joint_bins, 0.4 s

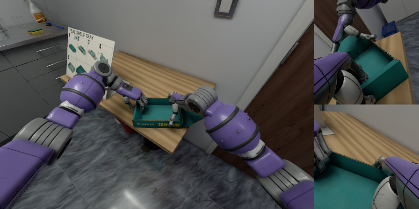R joints 61 27 -38 107 27 -74 53, 555 -58 38, 1 34 -94, 100 -3 1, 96, tips 19 -37 107, 21 129 108, 4 129 110, -12 130 105. L joints 81 19 -32 57 80 -92 -79, 575 96 35, -2 -13 -99, 13 98 -13, 20, tips 16 -33 123, 21 -68 126, 4 -68 125, -12 -69 121. Torso joints 395. Base. Head 0 46. Camera 177 0 475, 70 0 -72, 0 -100 0

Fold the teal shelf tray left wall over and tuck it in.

128 128 128 128 128 128 128 255 128 128 128 128 128 128 128 128 128 128 128 128 128 128 128 128 128 128 128 0 129 123 127 128 130 127 128 129 127 128 129 128 128 128 128 128 128 128
